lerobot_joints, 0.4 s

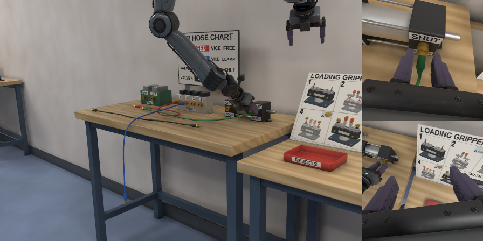R joints -48 20 -25 144 25 -49 165, 274 -158 1206, 65 16 -75, 31 -95 6, 94. L joints 2 17 -72 63 42 -17 -136, 369 108 908, 79 -9 -61, -11 -99 0, 34. Torso joints 772. Base. Camera -1043 -644 1230, 76 62 -22, 62 -78 -4
{"right_j1.pos": -47.8, "right_j2.pos": 20.1, "right_j3.pos": -25.2, "right_j4.pos": 143.6, "right_j5.pos": 24.6, "right_j6.pos": -48.8, "right_j7.pos": 164.8, "right_grip.pos": 100, "left_j1.pos": 1.6, "left_j2.pos": 17.4, "left_j3.pos": -72.0, "left_j4.pos": 63.1, "left_j5.pos": 42.5, "left_j6.pos": -16.9, "left_j7.pos": -136.3, "left_grip.pos": 36, "t1.pos": 772.4, "forward.pos": 0.0, "left.pos": 0.0, "turn_left.pos": 0.0}

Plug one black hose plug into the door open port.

{"right_j1.pos": -47.8, "right_j2.pos": 20.0, "right_j3.pos": -25.3, "right_j4.pos": 143.6, "right_j5.pos": 24.7, "right_j6.pos": -48.8, "right_j7.pos": 164.6, "right_grip.pos": 100, "left_j1.pos": -0.1, "left_j2.pos": 23.4, "left_j3.pos": -73.2, "left_j4.pos": 73.9, "left_j5.pos": 44.1, "left_j6.pos": -20.0, "left_j7.pos": -139.6, "left_grip.pos": 36, "t1.pos": 772.3, "forward.pos": 0.2, "left.pos": 0.0, "turn_left.pos": 0.0}
